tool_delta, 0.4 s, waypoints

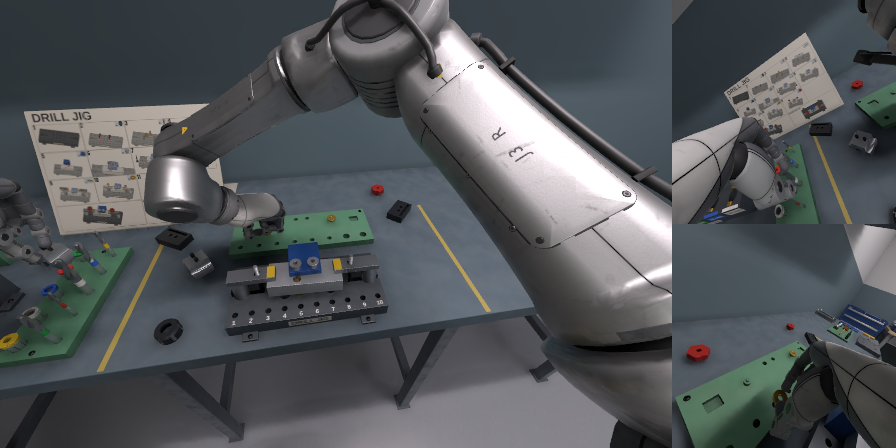R -157 394 427, -7 97 24, 84 -8 54, 6, tips 17 35 122, 19 67 124, 7 48 73, -11 44 65. L -436 272 259, 0 100 0, 38 0 -93, 6, tips 16 -34 134, 17 -67 135, 7 -47 80, -11 -43 71. Base. Head -9 41. Camera 465, 0 66 75, 100 0 0

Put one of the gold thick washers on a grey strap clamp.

R461478458508490470494t501506498i501494497m500500497r500502497 L500500500500500500499t500500499i500500500m500500500r500500500 B500500500 E501500
